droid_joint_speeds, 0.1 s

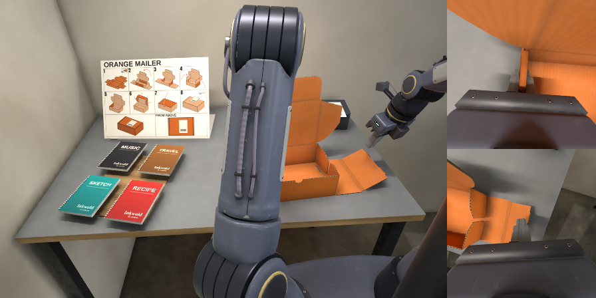R joints -6 17 -14 112 -6 30 -23, 477 -249 95, 35 15 -92, 30 -95 -5, 0. L joints -46 42 -37 117 -39 6 54, 493 108 24, 49 0 -87, 0 -100 0, 9. Torso joints 440. Base. Camera -176 226 596, 82 -5 -58, -10 -99 -6

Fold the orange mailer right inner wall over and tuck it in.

[0.36, 0.07, 0.08, 0.13, 0.42, -0.57, -0.01, 1.00, 0.00, 0.00, 0.00, 0.00, 0.00, 0.00, 0.00, 0.93, 0.000, 0.000, 0.000, 0.00]
